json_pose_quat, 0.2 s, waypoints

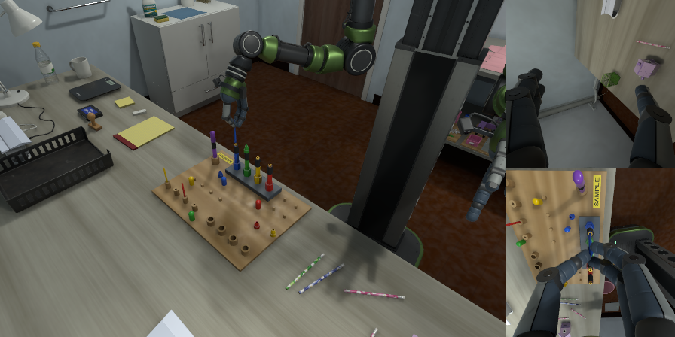R 387 -431 227, -3 -1 -100, -100 4 3, 0, tips 0 -7 146, 12 8 147, -12 3 146. L 545 222 406, 86 0 -51, -51 0 -86, 126, tips 0 75 145, 12 -74 147, -12 -74 147. Base. Camera 1047 142 775, -60 -46 -65, -60 80 -1
{"right": {"position": [0.387, -0.431, 0.227], "rotation": [0.013, 0.693, -0.721, -0.007], "gripper": 0.000, "thumb": [0.000, -0.007, 0.146], "index": [0.012, 0.008, 0.147], "middle": [-0.012, 0.003, 0.146]}, "left": {"position": [0.545, 0.222, 0.406], "rotation": [0.350, -0.615, 0.614, -0.349], "gripper": 0.126, "thumb": [0.000, 0.075, 0.145], "index": [0.012, -0.074, 0.147], "middle": [-0.012, -0.074, 0.147]}, "base": [0.000, 0.000, 0.000]}

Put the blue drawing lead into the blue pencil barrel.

{"right": {"position": [0.386, -0.432, 0.221], "rotation": [0.018, 0.693, -0.721, -0.008], "thumb": [0.000, -0.004, 0.145], "index": [0.012, 0.004, 0.146], "middle": [-0.012, 0.001, 0.146]}, "left": {"position": [0.546, 0.222, 0.406]}}
